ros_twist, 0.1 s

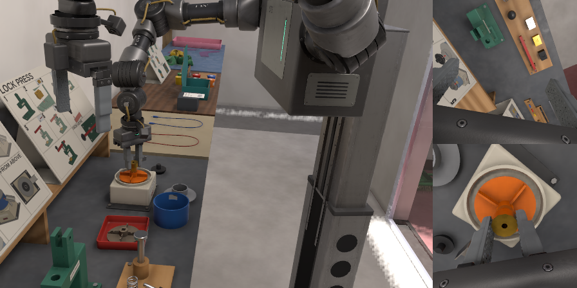R 489 -190 122, -1 0 -100, 77 64 -1, 29. L 532 341 468, 0 0 -100, -64 77 0, 110. Base. Camera 410 965 685, -14 -91 -39, -99 13 7

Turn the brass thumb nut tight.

right_twist: {linear: {x: 0.002, y: -0.004, z: 0.000}, angular: {x: -0.01, y: 0.01, z: -1.04}}
right_gripper: {position: 0.022}
left_twist: {linear: {x: 0.000, y: 0.000, z: 0.000}, angular: {x: 0.00, y: 0.00, z: 0.00}}
left_gripper: {position: 0.110}
cmd_vel: {linear: {x: 0.000, y: 0.000}, angular: {z: 0.00}}
